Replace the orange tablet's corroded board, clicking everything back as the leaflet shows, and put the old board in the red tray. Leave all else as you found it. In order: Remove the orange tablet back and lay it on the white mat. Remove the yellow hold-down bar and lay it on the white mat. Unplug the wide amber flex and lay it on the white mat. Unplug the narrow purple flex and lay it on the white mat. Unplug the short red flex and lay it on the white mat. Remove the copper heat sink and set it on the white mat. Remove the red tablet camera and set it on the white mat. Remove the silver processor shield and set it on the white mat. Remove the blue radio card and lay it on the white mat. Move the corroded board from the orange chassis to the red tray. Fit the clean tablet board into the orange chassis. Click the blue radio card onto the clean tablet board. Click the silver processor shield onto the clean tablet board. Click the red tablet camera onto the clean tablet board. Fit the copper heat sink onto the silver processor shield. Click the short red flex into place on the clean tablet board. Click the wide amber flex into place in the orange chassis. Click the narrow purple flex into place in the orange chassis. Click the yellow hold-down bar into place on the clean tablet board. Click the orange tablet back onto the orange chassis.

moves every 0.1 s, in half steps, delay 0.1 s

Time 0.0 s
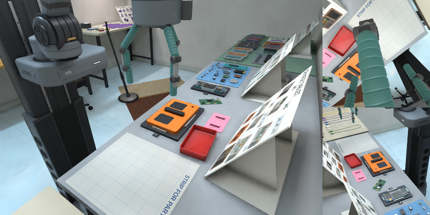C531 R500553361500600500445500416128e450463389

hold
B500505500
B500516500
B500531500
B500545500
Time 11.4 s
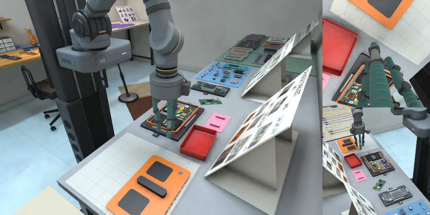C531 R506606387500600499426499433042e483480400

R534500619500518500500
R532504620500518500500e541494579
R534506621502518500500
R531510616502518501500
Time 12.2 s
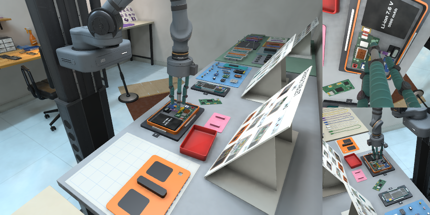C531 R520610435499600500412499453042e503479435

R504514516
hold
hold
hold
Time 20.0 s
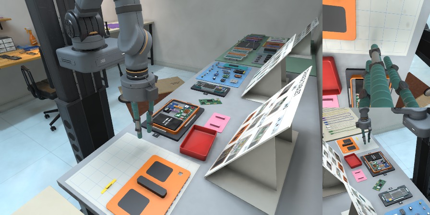C531 R486607385499600499403499476033e471477395

R566498606502516500500
R566500608502516500500e549498579
R564504606502518500500e547504579
R561506605502518500500e549508579
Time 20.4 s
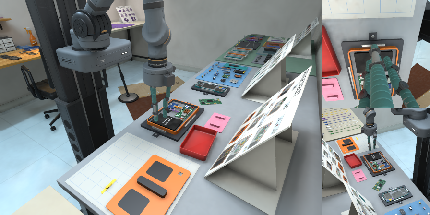C531 R500606409499600499401499488033e485475412

R564508606502516500500
R566510606500514500500
R560516597500514498500
R551520587501514498500
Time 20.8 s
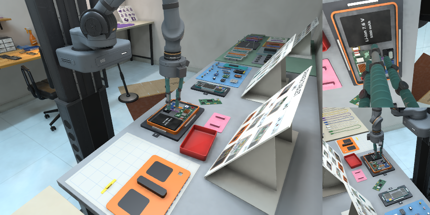C531 R513608431499600499400499500033e496477430

R534522560502510500500
R522520534
R509514512
R503504503501500498500
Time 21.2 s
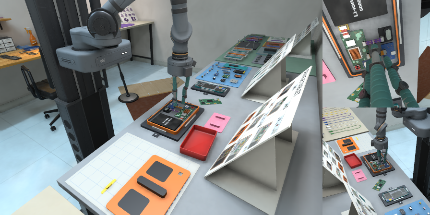C531 R520613443499600500400499506033e505482441

hold
hold
R500506498500500500479
R500510498
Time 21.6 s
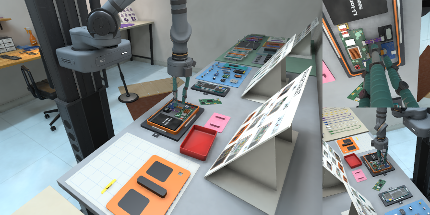C531 R520613443500600500400500506032e505482442

R500512500
R500512500
R500514500
R500514500
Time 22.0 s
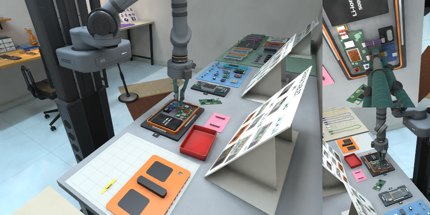C531 R520616443500600500400500506012e507484442

R500512500
R500512500
R500508500
hold
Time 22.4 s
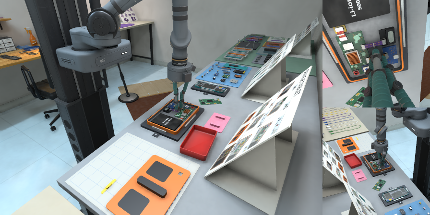C531 R520618443500600500400500506011e509486442

hold
R500502500500500500494
R500502500500500500494
R500502500500500500489
hold
